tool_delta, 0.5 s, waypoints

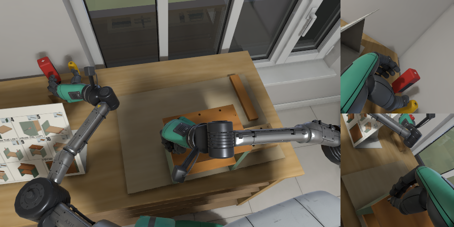R 14 613 243, 0 100 0, -74 0 67, 1, tips 15 38 124, 23 53 126, 6 55 125, -10 40 65, -21 39 58. L -372 647 529, -46 24 86, 88 0 47, 54, tips 15 -12 124, 21 -81 126, 4 -82 126, -13 -82 122, -28 -84 110. Base. Camera 880, 1 87 50, 100 -1 0

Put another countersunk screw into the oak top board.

R500499507500500500499t500501500i500499499m500500499r500500500l500500500 L500500500500500500499t500500500i500500500m500500500r500500500 B500500500
